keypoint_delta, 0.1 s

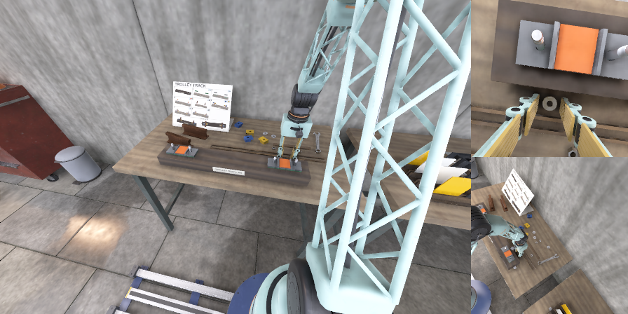R 275 573 634, 0 100 0, -98 0 19, 46. Base. Head -20 42. Camera 597, 0 66 75, 100 0 0

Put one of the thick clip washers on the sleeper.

R500500500490500502510500498 B500500500
